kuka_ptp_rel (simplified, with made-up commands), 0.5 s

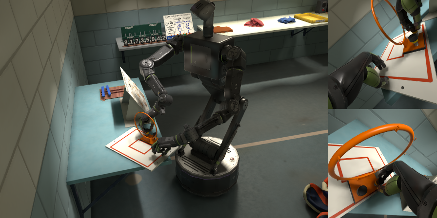R joints 76 6 -106 75 43 -91 125, 551 -44 770, 9 -4 -99, 70 -70 10, 21, tips 13 28 125, 25 66 126, 6 64 125, -9 40 64, -21 39 57. L joints 39 21 -31 54 88 -45 -67, 631 138 739, 26 -32 -91, -57 71 -41, 29, tips 15 -25 124, 24 -69 125, 6 -70 125, -10 -40 66, -22 -39 59. Torso joints 381. Base. Camera 1428 1037 1724, -59 -62 -51, -70 71 -6

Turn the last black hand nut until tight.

R: PTP_REL {A1 8.63, A2 14.70, A3 -11.16, A4 13.59, A5 -5.89, A6 41.69, A7 -40.74}
R: GRIP(29.7)
R: SET_thumb({thumb_x 1.0, thumb_y -1.4, thumb_z -1.0})
R: SET_index({index_x -1.2, index_y 0.3, index_z -1.0})
R: SET_middle({middle_x 1.0, middle_y 2.0, middle_z 0.0})
R: SET_ring({ring_x 0.1, ring_y -0.1, ring_z 2.1})
R: SET_little({little_x -0.5, little_y 0.0, little_z 1.4})
L: PTP_REL {A1 0.02, A2 -0.04, A3 0.03, A4 -0.14, A5 0.07, A6 -0.02, A7 -0.14}
L: GRIP(43.1)
